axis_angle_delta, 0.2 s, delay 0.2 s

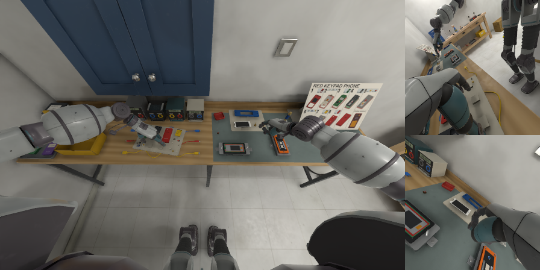R 561 -371 96, -1 0 -100, 98 18 -1, 0, tips 44 96 117, 40 136 149, 7 50 80. L 520 313 53, -1 -1 -100, 13 99 -1, 72, tips 21 5 153, 22 -121 155, 8 -54 93. Base. Head 2 56. Camera 110 2 759, 56 2 -83, 3 -100 0

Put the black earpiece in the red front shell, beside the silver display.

right position: 0.0 0.0 0.0; gripper: 0.0; thumb: 0.0 0.0 0.0; index: 0.0 0.0 0.0; middle: 0.0 0.0 0.0
left position: 0.0 -0.1 -2.6; rotation: 0.11 -0.99 0.07 0.3; gripper: 7.2; thumb: 0.0 0.0 0.0; index: 0.0 0.1 0.0; middle: 0.0 0.0 0.0
base: 0.0 0.0 0.0
head: -0.1 0.0
